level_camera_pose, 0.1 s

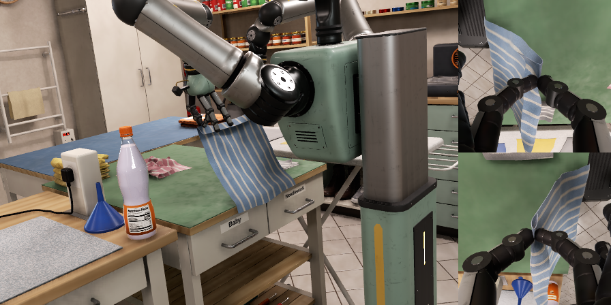R 59 255 1597, -14 99 -3, 73 8 -67, 0, tips 0 -9 144, 23 78 145, 0 7 145, -23 78 145. L -103 247 1419, 2 99 13, -73 -8 68, 0, tips 0 12 146, 23 -78 145, 0 -3 148, -23 -87 141. Base. Camera 1347, -2 24 97, 99 10 0
R515564649486599497573508433000t500500500i500500500m500500500r500500500 L474562605502599513427492568000t500500500i500500500m500500500r500500500 B500500500

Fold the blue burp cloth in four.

R510567653483599498573511433000t500508496m500487494 L470565609501599516427490568000t500487494m500519490
